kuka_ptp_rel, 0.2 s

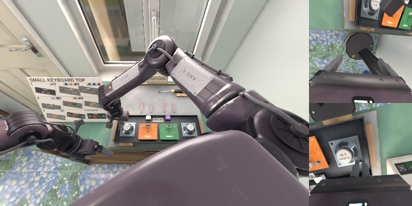R joints 90 2 -130 75 -51 10 -158, 492 -20 60, 0 0 -100, 59 81 0, 7. L joints 101 47 -121 121 -57 14 131, 330 124 174, -26 -26 -93, -46 -82 35, 110. Torso joints 766. Base. Head -30 55. Camera 119 -34 726, 49 -29 -82, -50 -87 0

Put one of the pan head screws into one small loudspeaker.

R: PTP_REL {A1 0.02, A2 -0.09, A3 0.10, A4 0.17, A5 -0.08, A6 -0.14, A7 0.21}
R: GRIP(0.0)
L: PTP_REL {A1 0.01, A2 0.06, A3 -0.01, A4 0.11, A5 0.01, A6 -0.08, A7 0.03}
